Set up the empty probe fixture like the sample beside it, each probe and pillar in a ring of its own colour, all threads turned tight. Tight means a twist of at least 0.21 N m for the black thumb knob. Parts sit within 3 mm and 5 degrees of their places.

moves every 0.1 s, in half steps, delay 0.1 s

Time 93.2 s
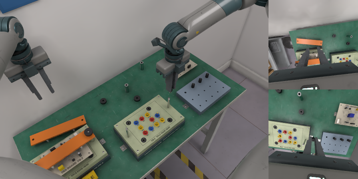C551 R524675390501600500580499561013e604586419 L411645368500600500580500560036e419585283

R367480408e348486452
R364486408
R365500409
R367514411
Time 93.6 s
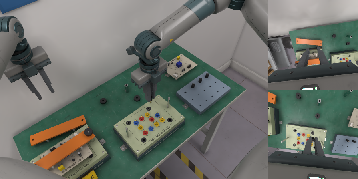C551 R502671376501600500580499560013e579583412 L411645368500600500580500560036e419584282

R385532421
R411548438e402540449
R442558461
R471554480
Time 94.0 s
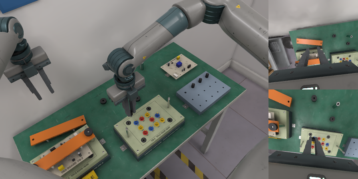C551 R483677363501600500580499561013e558587402 L410645367500600500580500560036e419584283

R490542492
hold
hold
hold
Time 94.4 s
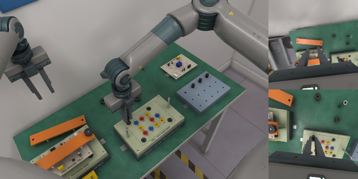C551 R481684362500600500580500561013e553592400 L411645368500600500580500560036e419584283

hold
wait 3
R504498502
hold
R506498500
